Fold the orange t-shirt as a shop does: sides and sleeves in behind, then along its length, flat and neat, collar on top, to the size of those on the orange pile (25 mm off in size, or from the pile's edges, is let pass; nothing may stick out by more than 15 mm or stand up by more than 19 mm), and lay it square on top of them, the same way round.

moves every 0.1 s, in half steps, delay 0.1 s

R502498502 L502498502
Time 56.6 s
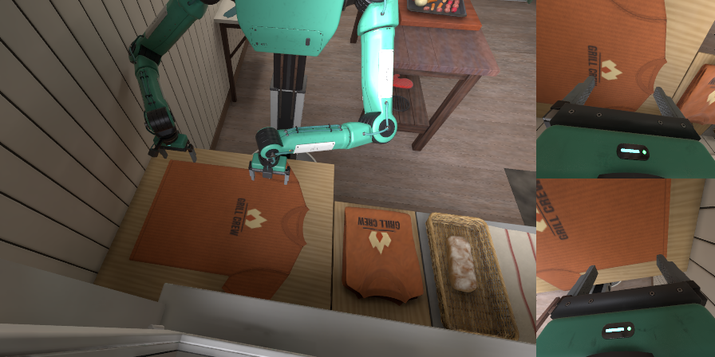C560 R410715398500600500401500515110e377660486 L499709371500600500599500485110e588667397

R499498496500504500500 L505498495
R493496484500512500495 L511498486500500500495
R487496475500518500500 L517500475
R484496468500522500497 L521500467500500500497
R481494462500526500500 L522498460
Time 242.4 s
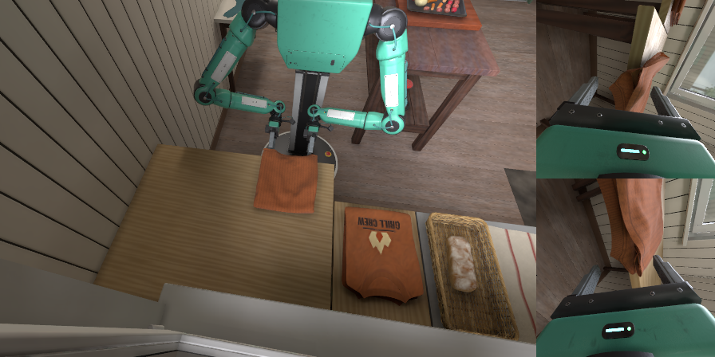C560 R500770450486541410493409460098e424711491 L548770443486540410494408460098e640726459

R495500462e498488479 L496500460
R495498466e498488479 L497498465
R496496471e499490484 L496496471
R499496484 L499496484
hold
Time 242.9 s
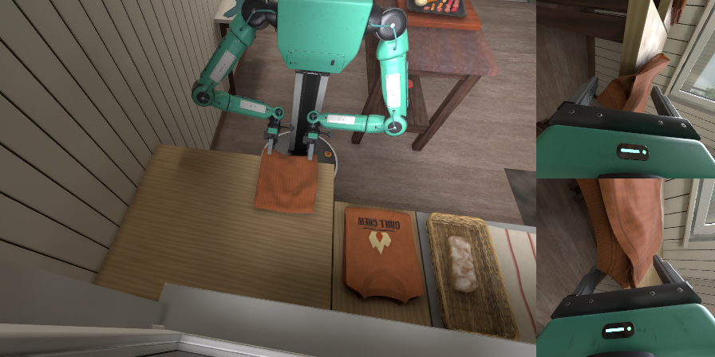C560 R499770440486541410493409460098e423708487 L547771432486540410494409460098e641724455

R502498502
hold
R502498502500500500488 L500498502500500500488
R500492500 L500492500
R500486498500500500484 L500486500500500500480
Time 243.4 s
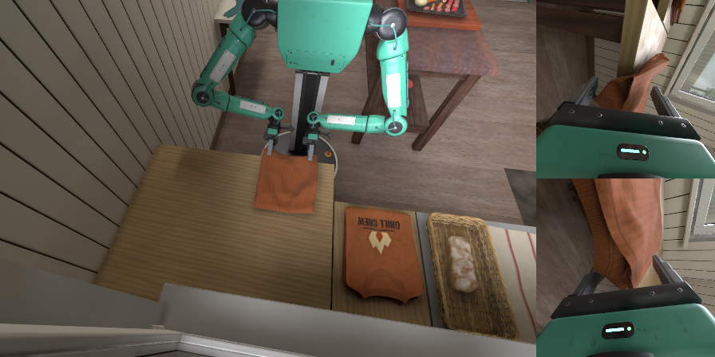C560 R499770439486541410493409460086e423708486 L547770432486540410494409460090e641724454

R500484502 L502484502
R501484506500500502484 L501484504500500500484e500496492
R502486509 L503486507
R503488507500500500486 L502488509500500500490
R502490509 L502490509500500500486
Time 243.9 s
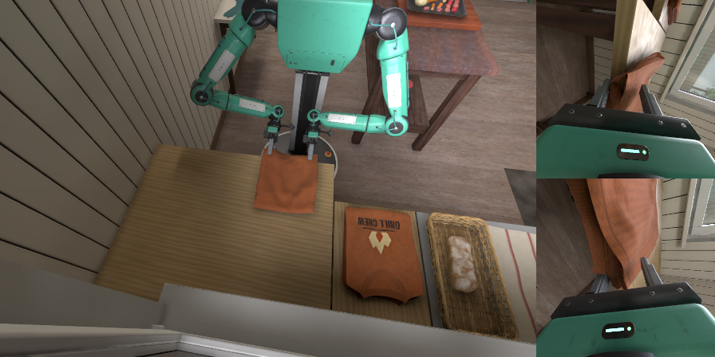C560 R499767439486541410494409460054e422707487 L547767432486541410493409460054e641723453

R500494508498500500488 L500494508500500500490
R502498509 L501498506500500500490
R503500507500500500490 L501500506500500502490
R503502507 L503504507498500502490
R501506506500500500491 L502506509498500500490
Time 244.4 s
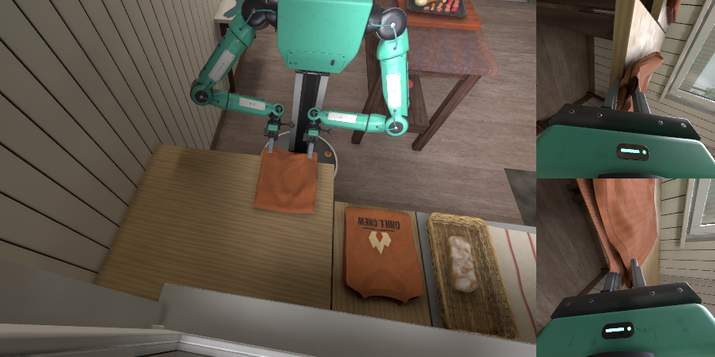C560 R499766441486541410494409460018e422708487 L547766434486541410494409460024e641723454

R501506506500500500491 L502506509500500500490
R501506506500500500495 L503506507500500500493
R501504504500500500495 L501504504500500500494
R502500502500500500495 L502504502502500498495
L502504502502500498495
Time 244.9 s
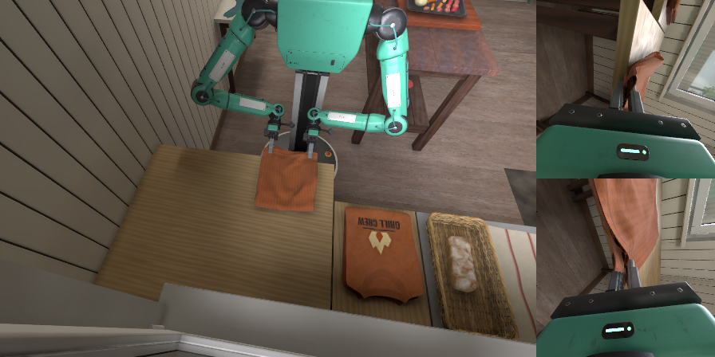C560 R499767442486540409493408460008e422708488 L547767435486539409494408461009e641724455

L504504503502500498495
L503506505
L503506505504500499500
hold
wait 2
R500494502506500501500 L502496502507500497500
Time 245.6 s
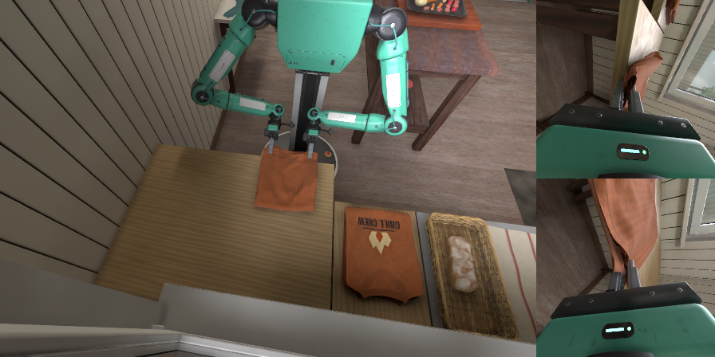C560 R499767442486540409493408461008e422708488 L547767435486539409494408461009e641724455

R500484502508500500500 L502488502511500498500
R500478500508500500500 L502482500511500498500
R500474498508500500500e490484488 L502476498511500498500
R501472496511500498500 L501470496511500498500
R499470496511500498500 L499468496511500498500e504488482
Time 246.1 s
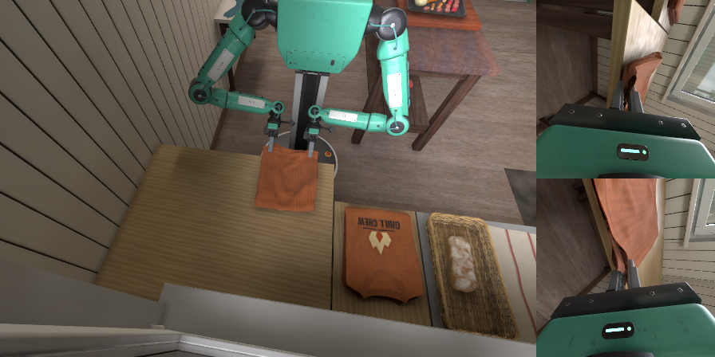C560 R499762442487547413493412454007e419705486 L547762435487547413493412454008e643723453

R499468496511500498500 L499468496511500498500e502488482
R501466494511500498500 L499466494511500498500e503490484
R500464492513500498500 L500464492511500498500e503492484
R500462492513500498500 L500462490513500498500e501490484
R500460490513500498500 L498460487513500498500e500488482
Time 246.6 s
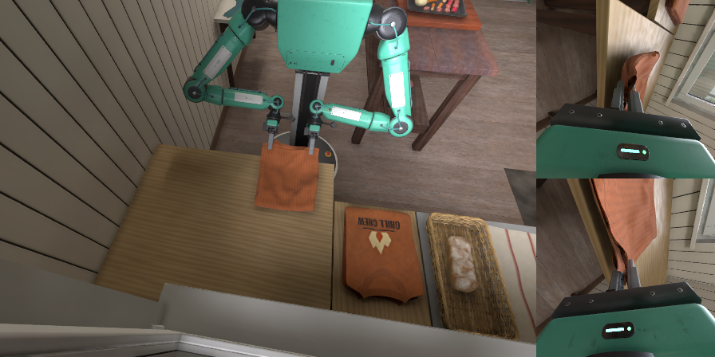C560 R499753440488557418491418444007e416699484 L547753432487556418491417445008e643720449

R498460487513500498500 L498460487513500498500
R497458483513500498500 L499458485513498498500
R497458483515500499500 L499456484515498499500
R499456484515500499500 L497456483515500499500
R499454484515500497500 L497456483515500497500
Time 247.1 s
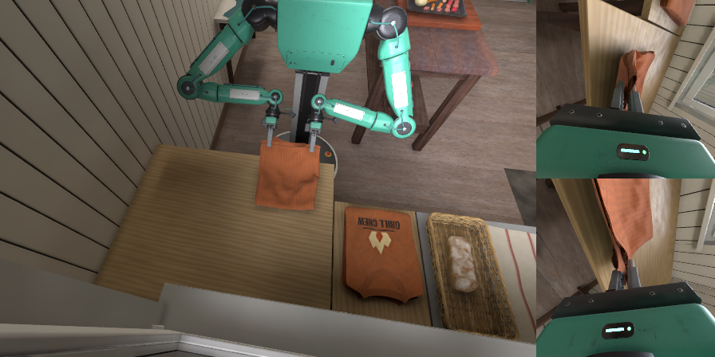C560 R498743436489566425490425435007e413694481 L546743429489566425490424435008e642718445

R498454481515500497500e491464474 L498454481515500497500
R498454481515500499500 L498454481515500497500
R498454479516500499500 L498454479515500499500
R498454477517500497500 L498452479516500499500
R498452479517502497500 L498452477517498497500
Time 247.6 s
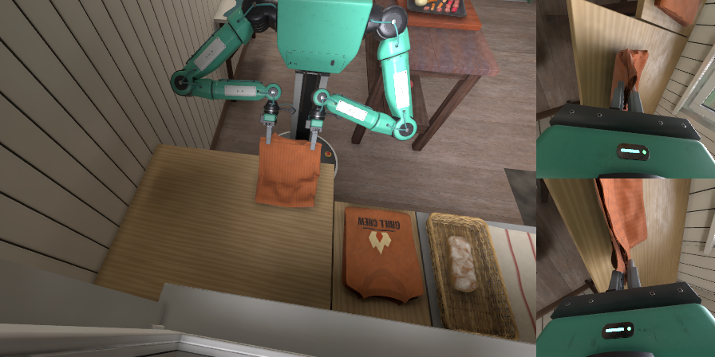C560 R497730429490577437488436424007e411683473 L545730422490577437488436424008e638714438

R496452479516500499500 L496452477515498497500e478480469
R496452477517500497500 L496452477515500497500e478478467
R498450477515500497500 L498450479517500497500e480480469
R498450479515500499500 L498450477516500499500e484466460
R498452479515500499500 L498452477515500499500e491442443
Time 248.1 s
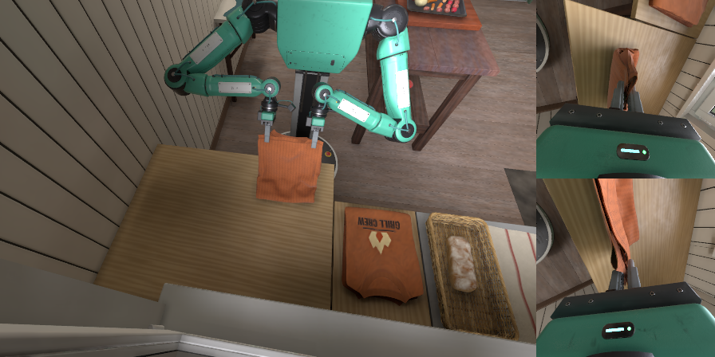C560 R496718423492585448487447416007e410676468 L544719416492585448487447416008e633710431

R498454479513500498500 L498452479513500496500e494432438
R498452479513500498500 L498452479513500496500e495434446
R498452481513500498500 L498452481513500498500e496442456
R500452482513500498500 L500452482513498498500e497446463
R499454484513500498500 L499454484513498498500e496448467
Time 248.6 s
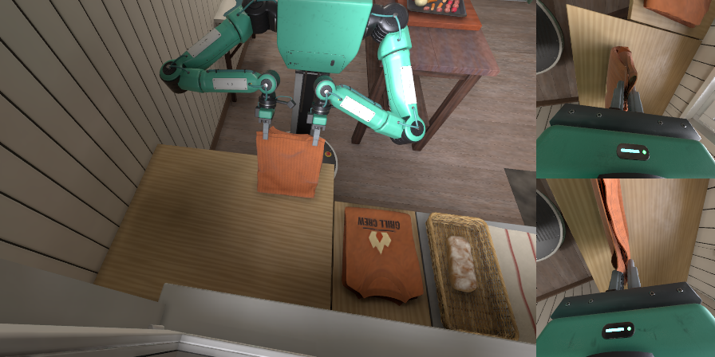C560 R495705417494592460486460410007e410665462 L543705409494591460486459410008e630690415

R499456485513500498500 L499456485513500498500e498450471
R499456485511500498500 L499456485510500500500e499454475
R500456488508500500500 L498456487510500500500e498454477
R500458490508500500500 L500458488508500500500e500450478
R500460490508500500500 L500458490508500500500e504444478
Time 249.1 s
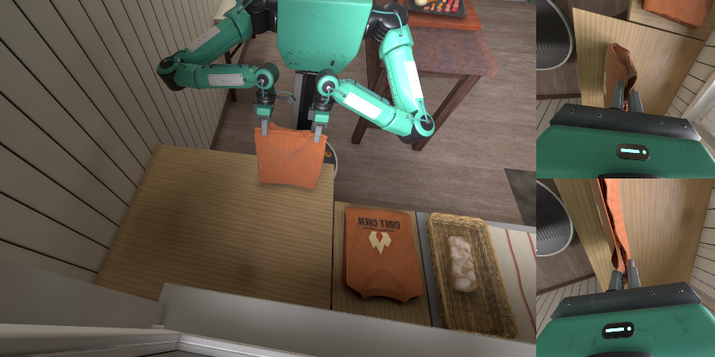C560 R495693412495595469486469406007e411659458 L543693405495595470485469406008e630677408

R500462490506500499500 L500460490508500500500e508438479
R500462490506500499500 L500462492506500499500e508440481
R499464494506500499500e502464490 L501466494506500499500e507442485
R499466494506502499500e497452493 L501468494506500499500e507444487
R501470496506502499500e501464494 L501470494506500499500e504456491
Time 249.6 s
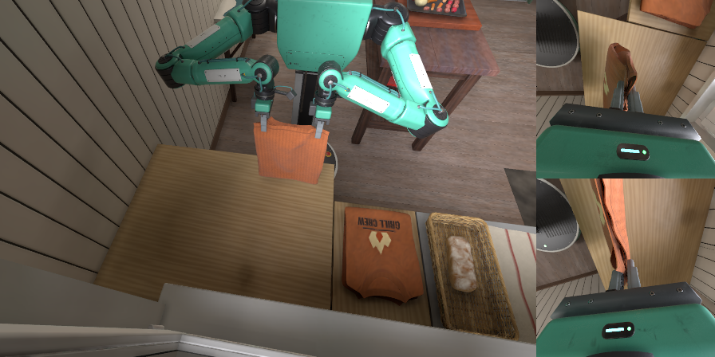C560 R494683409496597475485475404007e412650455 L542683402496597475485475404008e631661403

R501472496504500499500 L501470496506500499500e504462493
R501474496504500499500 L500474498e503466495
R500478498 L500478498504500501500e503470496
R500486500502500500500 L502486500
R502494502
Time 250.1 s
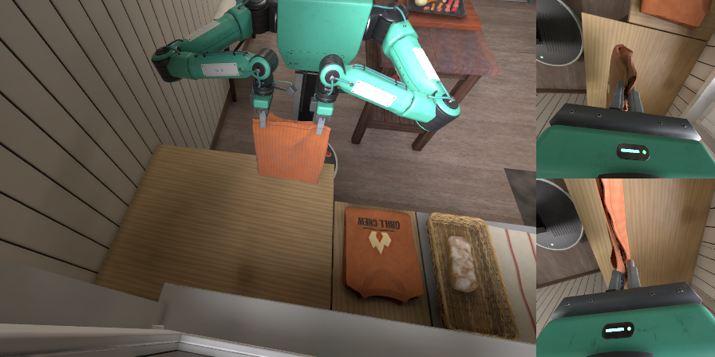C560 R494677408497598479484479403007e413646454 L542677401497598479485479403008e632652402

hold
hold
hold
hold
hold
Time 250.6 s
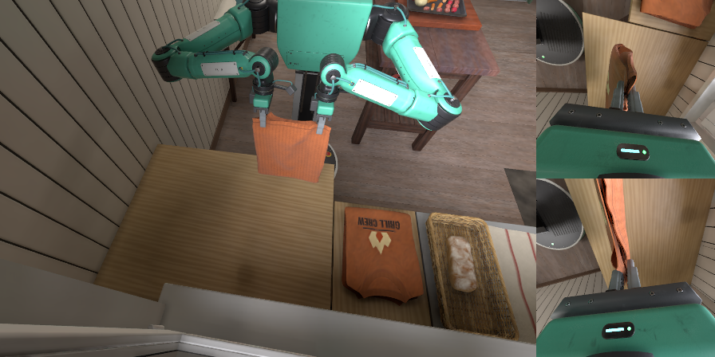C560 R494677408497598479485479403007e413646454 L542677401496598479485479403008e632653402

hold
hold
hold
hold
hold
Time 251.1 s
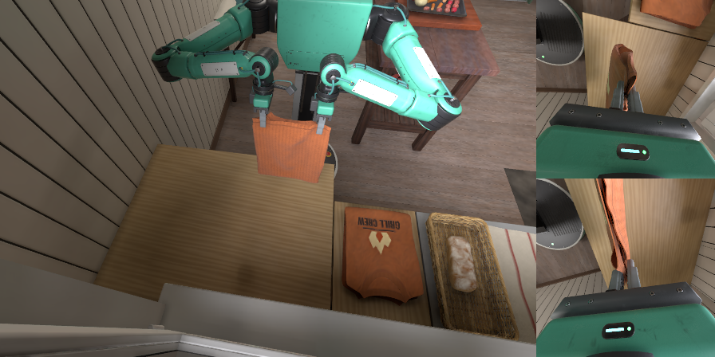C560 R494677408497598479485479403007e413646454 L542677401496598479485479403008e632653402

hold
hold
hold
hold
hold
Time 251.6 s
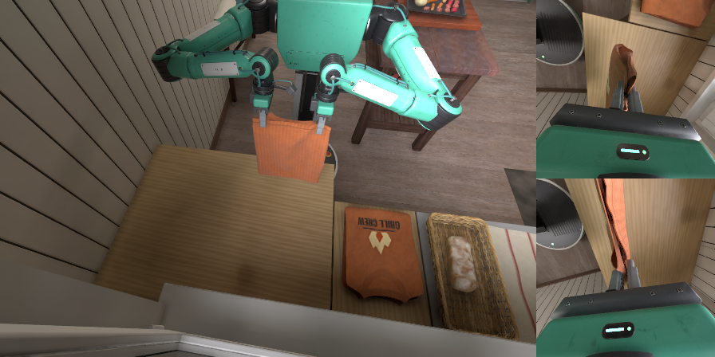C560 R494677408497598479485479403007e413646454 L542677401496598479485479403008e632653402

hold
hold
B500503500
B502512500
B504524500
L511498498 B506535500
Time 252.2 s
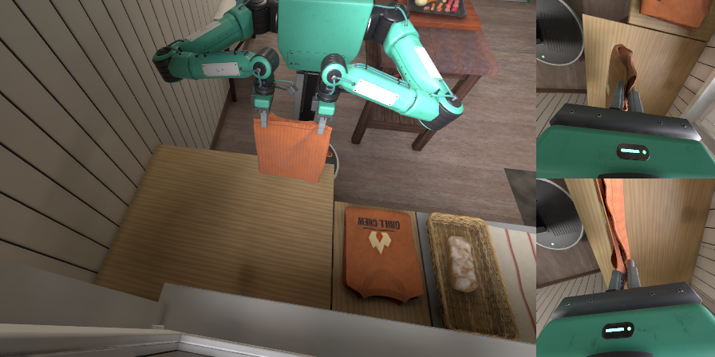C560 R497677407497598479484479403007e418646452 L545677400497598479485479403008e637653400

B507546500
B508554500
B509560500
B510562501
L497498504500500498500 B510564501
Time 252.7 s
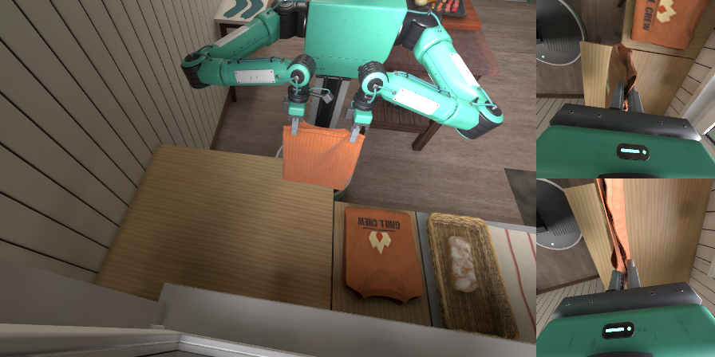C560 R527677397497598479485479403007e446646442 L575677390496598479485479403008e666653391

B510563500
B509561500
B508554500
B507546501
B506538501
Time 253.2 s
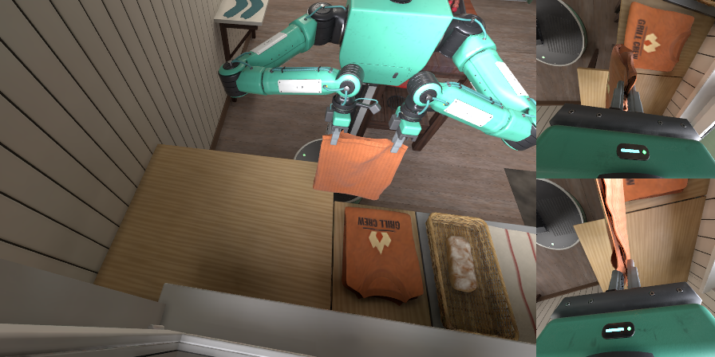C560 R556677387497598479485479403007e471646434 L604677380497598480485479403008e690652383

B504527500
B503515500
B503506500
B510504500
B520508500
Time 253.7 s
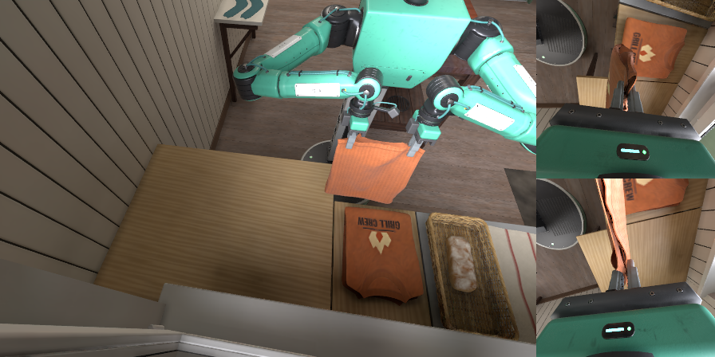C560 R565676384497598479485479403007e483646430 L613677377497598479485479403008e702652378

B532515499
L510504490 B540519499
B545522500
B548523500
B547522499
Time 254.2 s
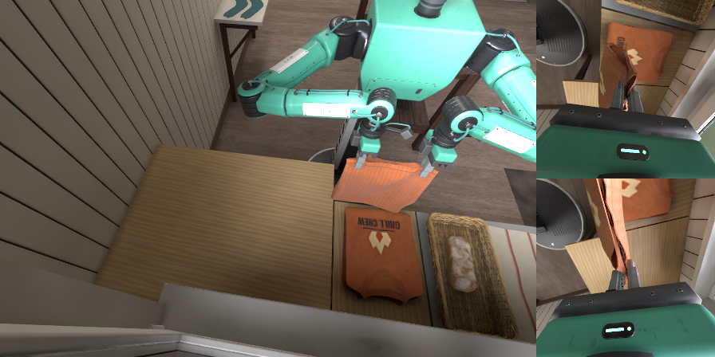C560 R571677359497598480485479403007e490647405 L620677352497598480485480403008e709652354

B542519499
B536517500
B527513500
B515507500
hold
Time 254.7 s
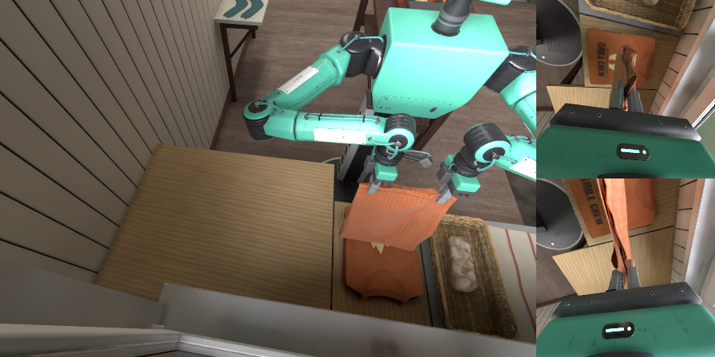C560 R576677341497598480485479403007e495646388 L625677333497598480485480403008e714652336

hold
hold
hold
hold
hold
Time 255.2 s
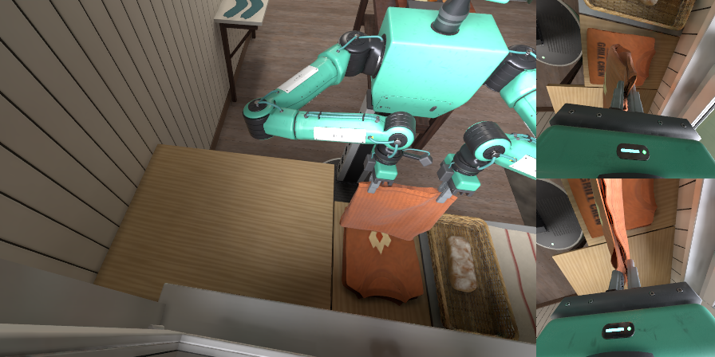C560 R576676342497598479485479403007e495646388 L624677335497598479485479403008e714652336

hold
hold
hold
hold
hold
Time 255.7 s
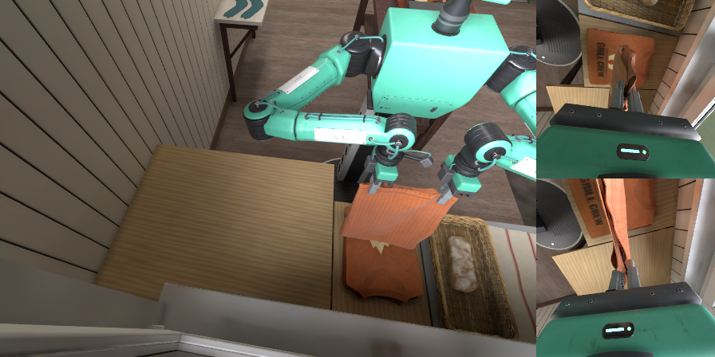C560 R576677342497598479485479403007e495646387 L624677335497598479485479403008e714652336

hold
hold
hold
hold
hold
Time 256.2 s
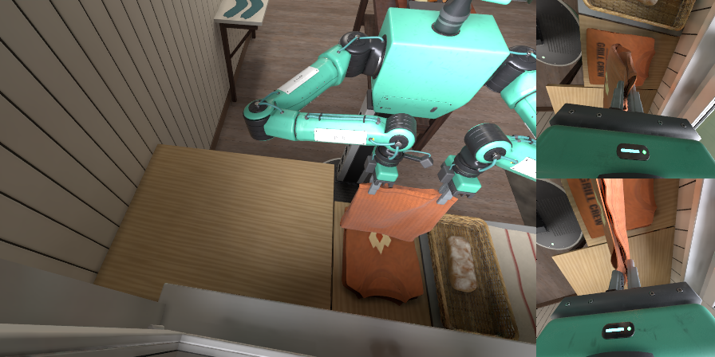C560 R576677342497598479485479403007e495646388 L624677334497598479485479403008e714652336

hold
hold
hold
hold
hold
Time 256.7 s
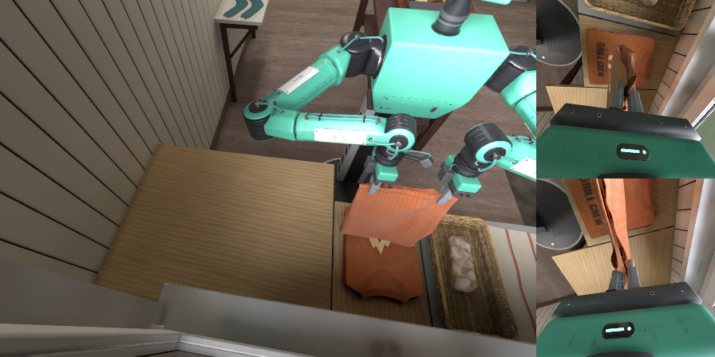C560 R576677342497598479485479403007e495646387 L624677334497598479485479403008e714652336

hold
hold
hold
hold
R505498507e500494500 L505498507e502496500
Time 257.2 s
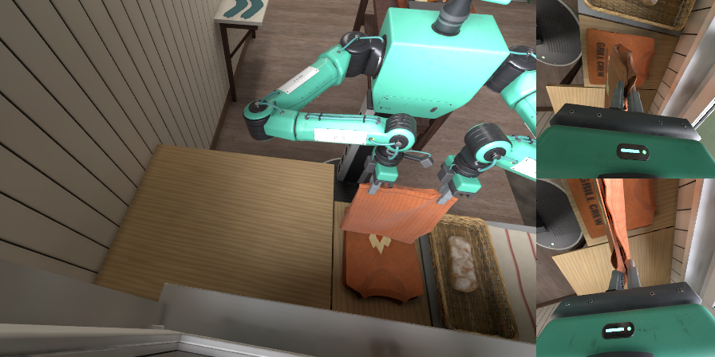C560 R576677342497598479485479403007e495646387 L624677334497598479485479403008e714652336

R506498511e500486500 L506498511e510484500
R507498514502500500500e498482500 L509498514502500500500e514478501
R509498516e502482498 L511498516e514480501
R511496518 L509496518502500500500e512482500
R510498520502500500500 L510498520e508482502
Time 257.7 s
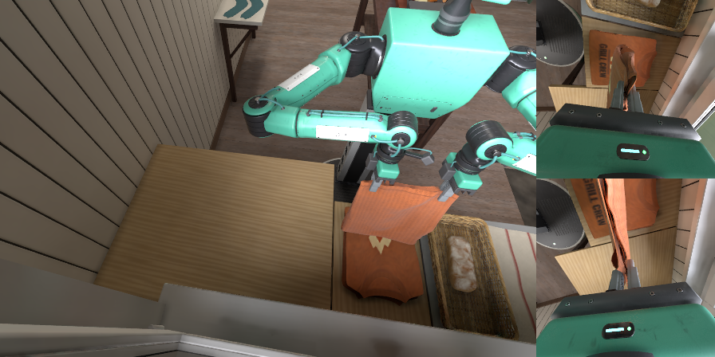C560 R578677345497598480485480403007e495642387 L626677338497598480485480403008e717647336

R510498520 L512496521502500498500e510480502
R512498521502500498500 L512496523504500499500e510482502
R513498525504500499500 L511498525e512482502
R513498525 L511498525e512484502
R513496525502498500500 L513498525502500500500e516478503
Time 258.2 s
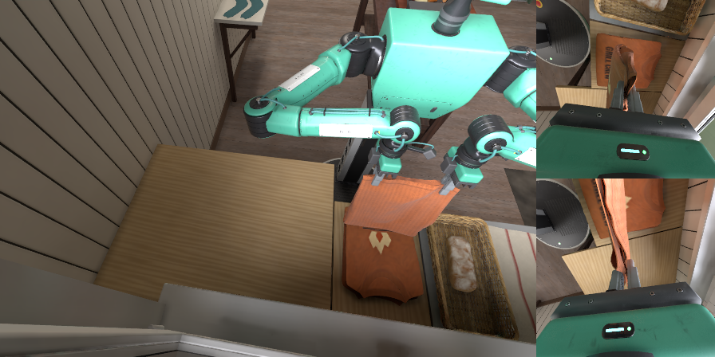C560 R581676350497598482485482403007e496642386 L629676343497598482485481403008e720642337

R513498527 L513500527504500501500e513480505
R513498527504500501500e501492496 L513496527504500499500e511480504
R513498527e501492496 L513496527e509482504
R513498527504500499500e502480498 L513498527504500501500e511480506
R513498527e500476498 L513500527e511482506
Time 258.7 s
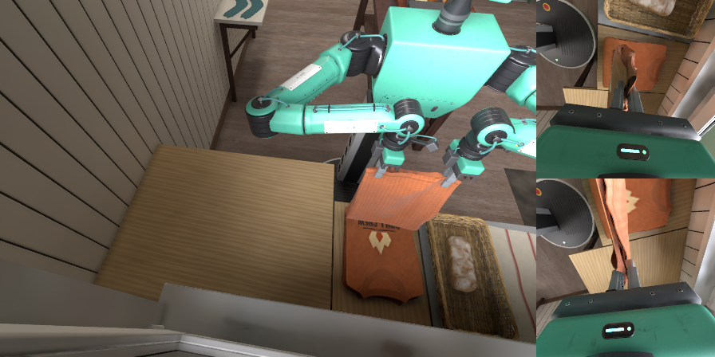C560 R584677356497599484485484402007e497641385 L632676349498599484485483403008e722637337

R513498527e503488496 L513498529504500499500
R513500527504500501500e505498493 L511498529
R511504527e505502493 L511502527504500499500
R509502526504500499500e505500497 L511504525
R509502524e505502497 L509502524
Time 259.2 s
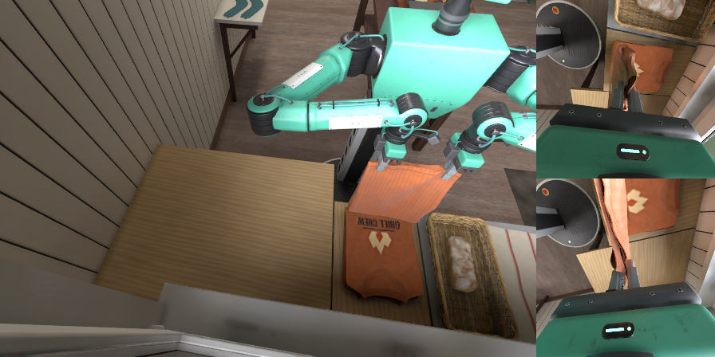C560 R587677363498599486485486402007e498638384 L635677356498599487485486402008e725634338

R509502524 L509502524504500499500
R508502522504500501500 L508502522
R508504520 L508504520
R506504520502500498500 L506504520502500500500
R507502518502500498500 L507502518
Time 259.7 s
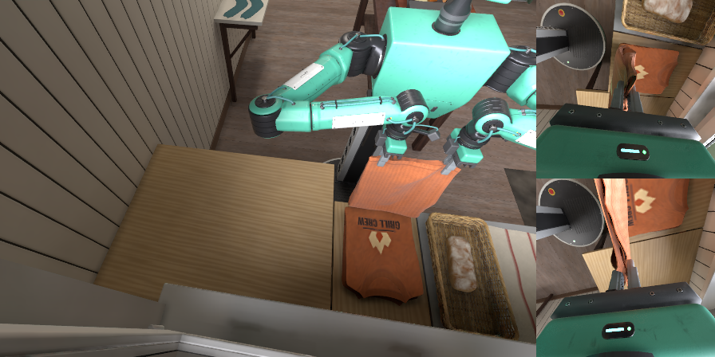C560 R589679369498599489485489402007e499638383 L637679361498599489485489402008e725635338

R505502515 L505500515502500500500
R505500513 L504500513
R504500509 L502500509502500498500
hold
hold
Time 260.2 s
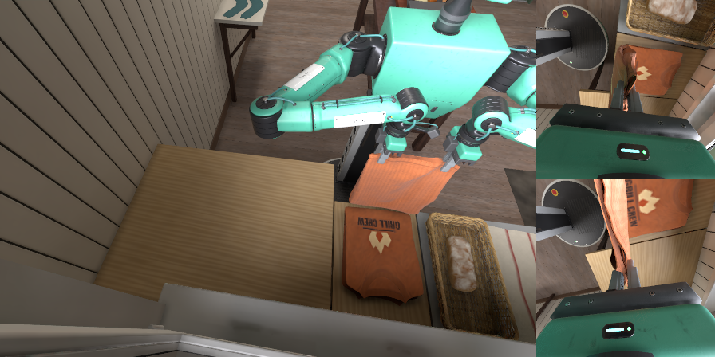C560 R590679371498599489485489402007e500638382 L638679364499599490485490402008e725636338

L502498502
hold
hold
hold
hold
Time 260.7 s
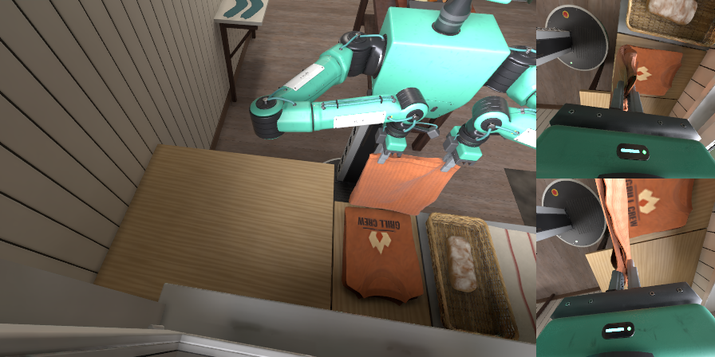C560 R590679371498599489485489402007e500638382 L638679364499599490485490402008e725636338

hold
hold
hold
hold
hold
R500506502 L500508502
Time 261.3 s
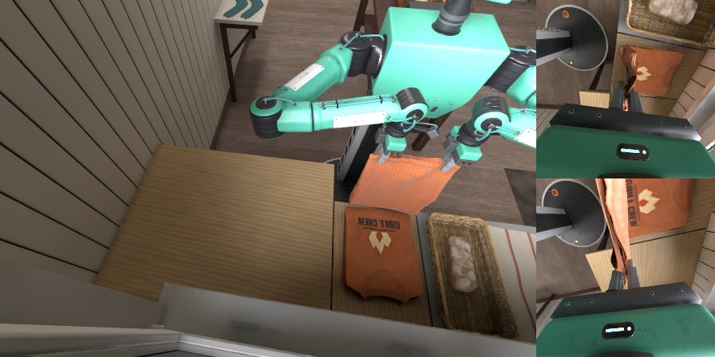C560 R590679371498599489485489402007e500638382 L638679364499599490485490402008e725636338

R500516500 L500516500
R498522498 L498520498
R499520496 L499522496
R497518493 L499520494
R498516489502500500500 L498514489
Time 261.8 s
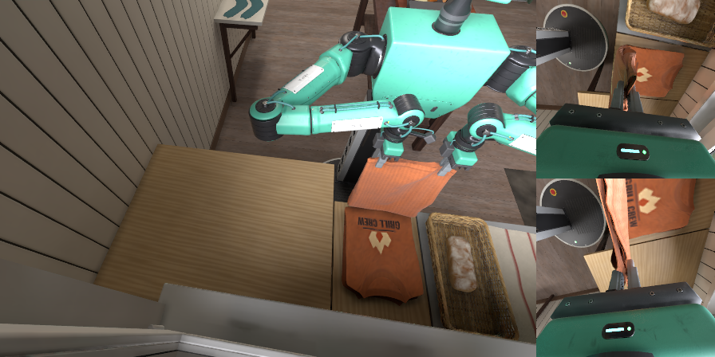C560 R589684370499599490485489402007e499641383 L637684362499600490485490402008e726639338

R498512481 L498512481
R497510473 L497512473502500500500
R496512467502500498500 L496512467
R495512464 L495510464502500500500
R495510464502500500500 L495510464502500500500
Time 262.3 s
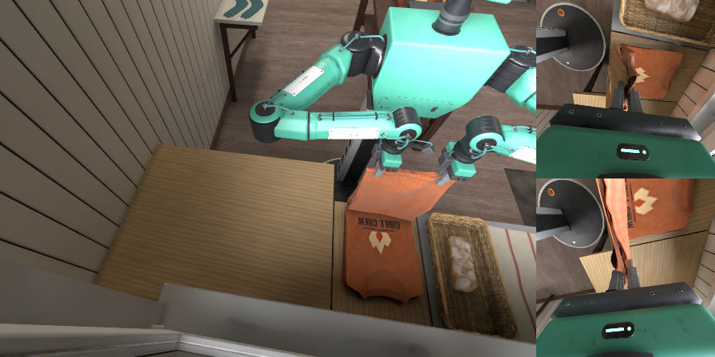C560 R588688362499600491485491402007e499644383 L636688355499600491485491402008e727642339

R497512465502500500500 L495512464502500500500
R497514463502500500500 L497514463502500500500
R497514463502500498500 L497514463502500500500
R497514463504500499500 L498514461504500499500
R495514462 L498514461
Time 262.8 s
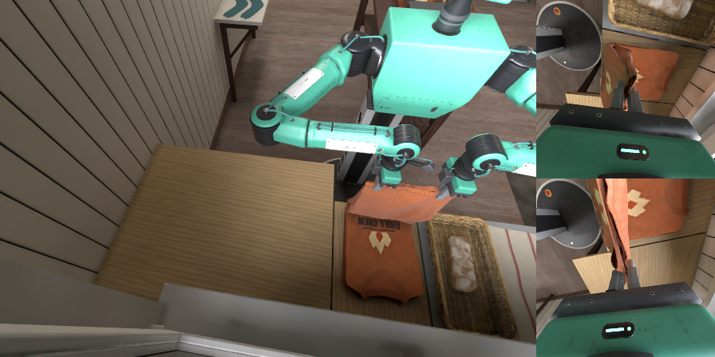C560 R587692352499600494485494401007e499647383 L635692344499600494485494401008e728644339

R496516460502500500500 L496516460502500500500
R498518461504500499500 L495518462504500501500
R497518463504500499500 L497520463504500499500
R495520462504500499500e512506490 L497520463504500499500
R497520465504500499500e513506488 L495520464504500499500e490506498
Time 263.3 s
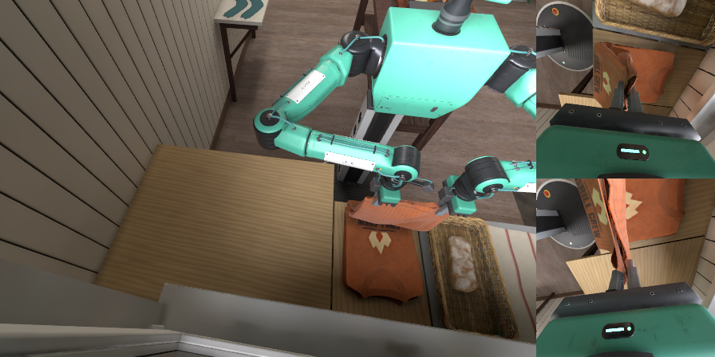C560 R585698339500600498485498401007e502650381 L634698332500600498485498401008e727648339

R497520465504500499500e515508489 L495520464504500499500e491504496
R497522465504500499500 L497520465504500501500
R496522467504500501500 L498522467504500501500
R498522469504500501500 L498522469504500499500
R498522471504500499500 L498522471504500499500
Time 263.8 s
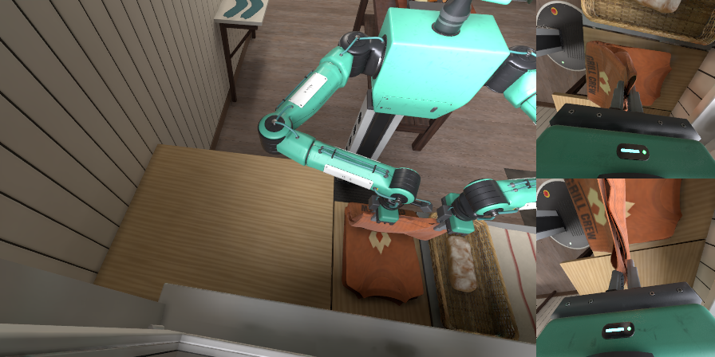C560 R584704329500600502485502401007e506652378 L632704322501600502484502401008e724650338

R495522473504500499500 L497522473504500499500
R497520475504500499500 L497520473504500499500
R498520477504500499500 L499520475504500499500
R498520477504500499500 L498520479504500501500
R498520479504500501500 L498520481504500501500
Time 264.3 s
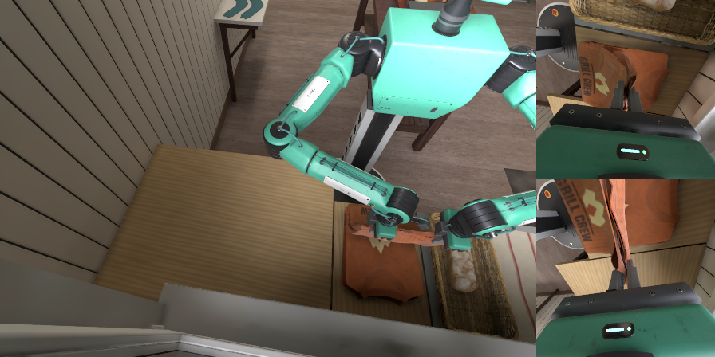C560 R583711322501600507485507401007e509655375 L631711315501600507484507401008e721654338

R500518482504500501500 L498516481504498499500
R499516484 L499516484
R499514485502500498500 L499514485502500500500
R498512489502500498500 L498512487
R500510492 L500510490502500500500
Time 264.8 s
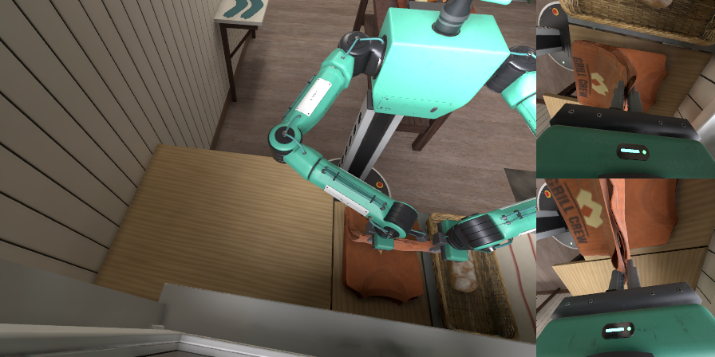C560 R583715317502600510485510402007e512657374 L631715310501600509485510402008e719656338

R499506496502500500500 L501506496
L500500500
R500498502
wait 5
L500496502
hold
